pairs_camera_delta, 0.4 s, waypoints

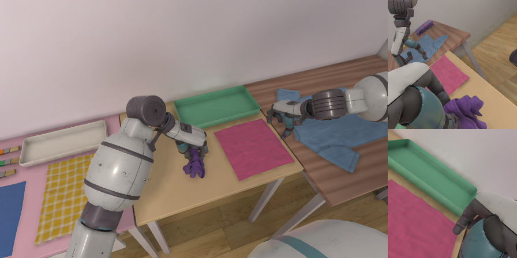R 337 -6 874, 0 64 77, -39 -71 59, 46, tips 21 13 153, 21 103 155, 8 54 93. L -8 95 740, 1 64 77, -99 12 -9, 0, tips 22 -56 153, 23 -84 154, 9 -56 78. Base. Camera 751, -1 -64 -77

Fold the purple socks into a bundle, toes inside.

R: position x=+0 y=+0 z=+0 grip=+1 thumb thumb_x=+0 thumb_y=+0 thumb_z=+0 index index_x=+0 index_y=+0 index_z=+0 middle middle_x=+0 middle_y=+0 middle_z=+0 | L: position x=+3 y=+12 z=+16 rotation rx=+0.3 ry=+2.4 rz=-2.0 thumb thumb_x=+1 thumb_y=-14 thumb_z=-5 index index_x=+2 index_y=+15 index_z=-4 middle middle_x=+0 middle_y=+1 middle_z=+0 | base forward=+0 left=+0 turn_left=+0.0
